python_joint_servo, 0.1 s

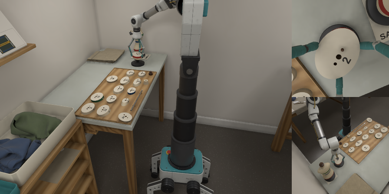R joints 61 77 -97 52 -73 59 -53, 414 -696 892, 0 0 -100, -92 -40 0, 88, tips 0 -54 199, 43 22 199, -43 22 199. Torso joints 534. Base. Camera 60 1122 1652, 14 -83 -55, -99 -14 -3
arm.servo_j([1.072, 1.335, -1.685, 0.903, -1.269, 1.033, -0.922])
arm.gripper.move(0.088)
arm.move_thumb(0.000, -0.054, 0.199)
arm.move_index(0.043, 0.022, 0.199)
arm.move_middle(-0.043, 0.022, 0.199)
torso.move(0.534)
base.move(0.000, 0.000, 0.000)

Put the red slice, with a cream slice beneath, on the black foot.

arm.servo_j([1.061, 1.330, -1.685, 0.897, -1.262, 1.023, -0.925])
arm.gripper.move(0.072)
arm.move_thumb(0.000, -0.031, 0.197)
arm.move_index(0.027, 0.004, 0.196)
arm.move_middle(-0.028, 0.006, 0.196)
